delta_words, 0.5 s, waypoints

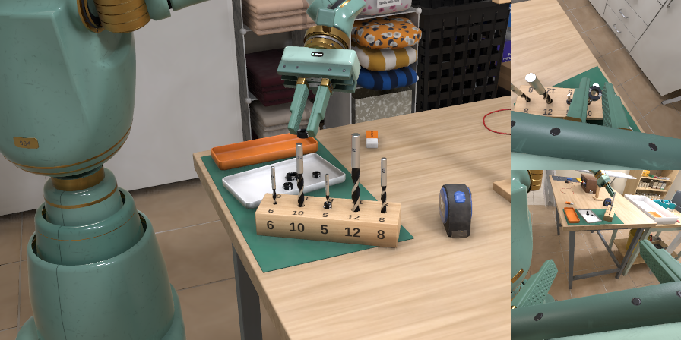R -702 254 1080, 96 27 -9, 1 -38 -93, 110. L 44 382 909, -31 63 -71, -92 0 40, 18. Camera 548, -3 44 90, 100 7 0

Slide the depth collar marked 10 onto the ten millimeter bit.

R left 1 near 1 tipaway 0 L left 8 down 4 near 12 tipaway 0 close 8
